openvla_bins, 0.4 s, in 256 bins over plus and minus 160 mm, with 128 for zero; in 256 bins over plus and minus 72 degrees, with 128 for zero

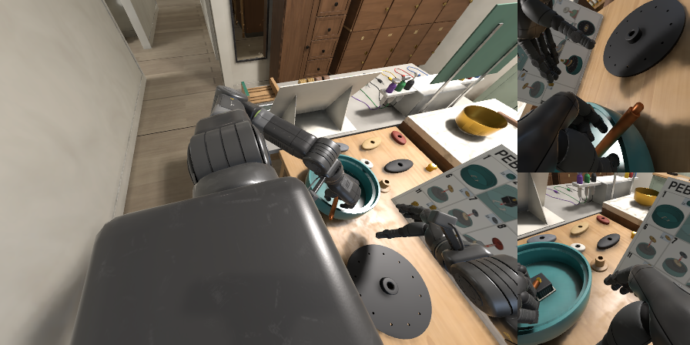R 366 133 474, -30 19 94, 77 -54 35, 96, tips 15 -12 123, 21 106 124, 4 106 125, -13 107 122, -28 104 102. L 256 97 571, 9 42 90, -86 -42 28, 18, tips 15 -24 124, 15 -70 125, 6 -44 74, -10 -41 66, -21 -39 60. Base. Head 75 56. Camera 606, 0 -55 -83

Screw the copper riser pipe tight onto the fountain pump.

128 128 128 128 128 128 255 128 128 128 128 128 128 128 128 128 128 128 128 128 128 128 128 128 128 128 128 128 25 128 126 128 128 131 128 128 128 128 128 128 128 128 128 128 128 128 128 128 128
